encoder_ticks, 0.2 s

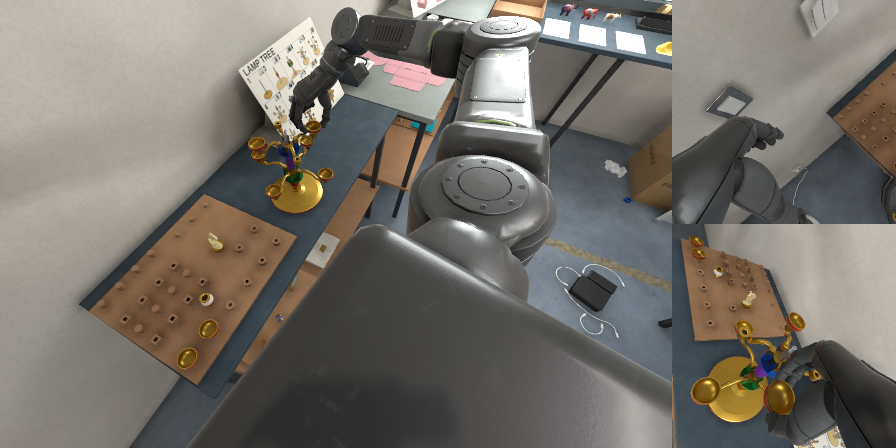R joints 80 80 -90 72 127 -65 -73, 428 -519 240, 1 0 -100, 60 80 0, 36, tips 15 20 124, 23 71 125, 6 71 125, -10 43 56, -22 41 51. L joints 101 44 -57 93 83 -116 46, 445 241 541, -26 0 -97, -97 0 26, 96, tips 15 12 123, 21 -106 124, 4 -106 125, -13 -107 122, -28 -104 102. Torso joints 380. Base. Head -55 57. Camera 32 -59 699, 31 -44 -84, -82 -58 0
2956,2962,1025,2862,3495,1309,1214,36,15,20,124,23,71,125,6,71,125,-10,43,56,-22,41,51,3201,2551,1398,3111,2995,733,2566,96,15,12,123,21,-106,124,4,-106,125,-13,-107,122,-28,-104,102,380,0,0,2048,1424,2696

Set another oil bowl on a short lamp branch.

2954,2963,1025,2863,3496,1312,1213,37,15,19,124,23,72,125,6,72,125,-11,43,56,-21,41,52,3201,2551,1398,3111,2995,733,2566,96,15,12,123,21,-106,124,4,-106,125,-13,-107,122,-28,-104,102,380,0,0,2048,1424,2696
